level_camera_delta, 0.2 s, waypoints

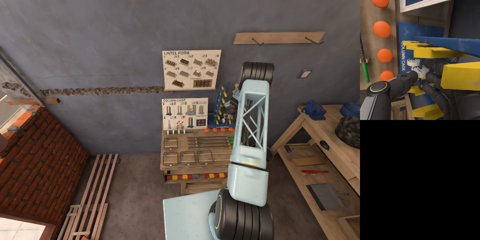R 414 905 902, -1 94 33, -5 -34 94, 15, tips 0 -16 174, 30 17 178, 0 22 178, -30 17 178. Base. Camera 1079, 0 74 68, 100 0 0

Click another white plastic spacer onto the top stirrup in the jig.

R499521502498500500499t500500501i500498499m500496499r500498499 B500500501
